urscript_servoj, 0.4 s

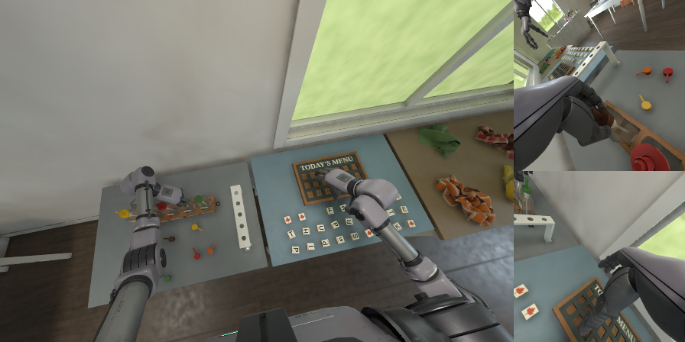R joints -27 41 131 35 -58 1, 351 -330 1092, 0 0 -100, 91 42 0, 96, tips 15 -12 123, 26 105 124, 5 106 125, -16 106 122, -40 102 103. L joints 26 15 58 45 -103 -119, 451 320 951, 1 0 -100, 40 92 1, 30, tips 16 -24 124, 22 -69 125, 5 -68 125, -12 -43 56, -28 -40 50. Torso joints 702. Base. Camera 215 -11 1789, 36 -7 -93, -20 -98 0
servoj([-0.4785, 0.7227, 2.2907, 0.6160, -1.0182, 0.0209]) # right
rq_move(0) # right
set_thumb([0.015, -0.012, 0.123]) # right
set_index([0.026, 0.105, 0.124]) # right
set_middle([0.005, 0.106, 0.125]) # right
set_ring([-0.016, 0.106, 0.122]) # right
set_little([-0.040, 0.102, 0.103]) # right
servoj([0.4534, 0.2553, 1.0074, 0.7878, -1.7988, -2.0777]) # left
rq_move(177) # left
set_thumb([0.016, -0.024, 0.124]) # left
set_index([0.022, -0.069, 0.125]) # left
set_middle([0.005, -0.068, 0.125]) # left
set_ring([-0.012, -0.043, 0.056]) # left
set_little([-0.028, -0.040, 0.050]) # left
set_torso([0.702])
set_base([0.000, 0.000, 0.0000])

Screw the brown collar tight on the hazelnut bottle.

servoj([-0.4781, 0.7233, 2.2913, 0.6182, -1.0191, 0.0218]) # right
servoj([0.6686, 0.0864, 0.6037, 0.2204, -1.9057, -2.8963]) # left
rq_move(216) # left
set_thumb([0.017, -0.048, 0.117]) # left
set_index([0.021, -0.056, 0.122]) # left
set_middle([0.005, -0.056, 0.121]) # left
set_little([-0.027, -0.039, 0.051]) # left
set_base([0.000, 0.000, 0.0001])
